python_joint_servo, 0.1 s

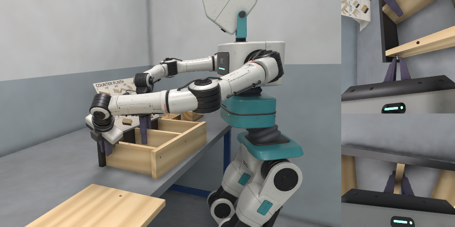R joints 86 7 -95 76 -92 84 -78, 481 18 51, -1 1 -100, -54 -84 -1, 18. L joints 74 38 -76 54 -64 71 56, 621 195 74, 11 -64 -76, -74 46 -50, 12. Torso joints 318. Base. Camera 435 1181 420, -5 -98 -21, -100 6 -3
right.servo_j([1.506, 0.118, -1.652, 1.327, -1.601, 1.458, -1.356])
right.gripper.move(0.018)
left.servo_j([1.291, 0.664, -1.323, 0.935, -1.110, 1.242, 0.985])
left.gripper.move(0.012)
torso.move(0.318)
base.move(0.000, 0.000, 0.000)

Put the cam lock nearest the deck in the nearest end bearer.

right.servo_j([1.506, 0.115, -1.653, 1.324, -1.600, 1.461, -1.359])
right.gripper.move(0.000)
left.servo_j([1.295, 0.654, -1.322, 0.920, -1.108, 1.253, 0.974])
left.gripper.move(0.000)
